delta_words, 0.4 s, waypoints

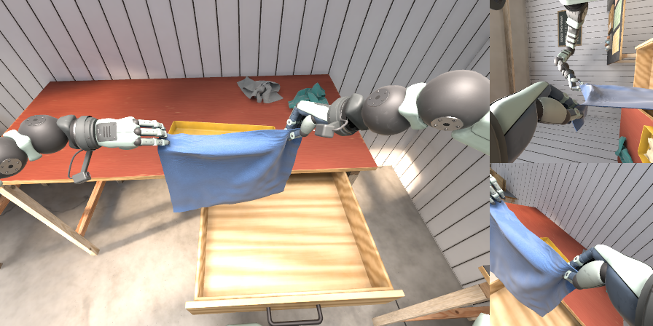R 96 351 369, -41 91 4, -30 -17 94, 0, tips 12 38 103, 19 43 106, 3 38 106, -11 38 102. L -175 350 356, 65 57 50, -76 54 38, 0, tips 14 -33 105, 18 -45 106, 3 -39 105, -11 -39 103. Base. Head -3 50. Camera 1530, 0 77 64, 100 0 0

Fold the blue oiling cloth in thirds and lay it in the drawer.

R right 0t506533477i496476486m502488491r500500500 L right 0t506458472i497528484m501511493r500500500 B500398501
